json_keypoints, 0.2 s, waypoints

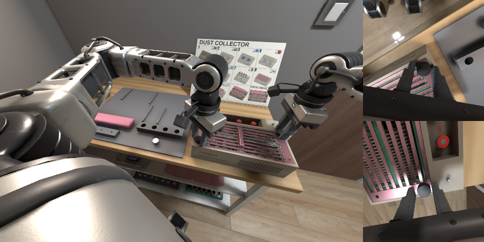R 526 -51 912, 0 0 -100, 91 42 0, 31. L 335 154 912, 0 1 -100, 33 95 1, 31. Base. Head 37 44. Camera 105 50 1224, 57 44 -69, 61 -79 0
{"right": {"points": [525.9, -50.0, 1032.2, 502.3, -61.2, 912.3, 548.8, -40.0, 912.1]}, "left": {"points": [334.6, 153.6, 1031.6, 343.1, 178.5, 911.8, 326.4, 130.2, 911.5]}, "base": [0.0, 0.0, 0.000], "head": [0.653, 0.766]}

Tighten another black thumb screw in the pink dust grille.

{"right": {"points": [525.6, -49.9, 1032.9, 520.4, -75.3, 913.0, 531.9, -25.6, 912.8]}, "left": {"points": [334.6, 154.4, 1032.0, 320.3, 176.1, 912.1, 348.8, 132.9, 912.0]}}
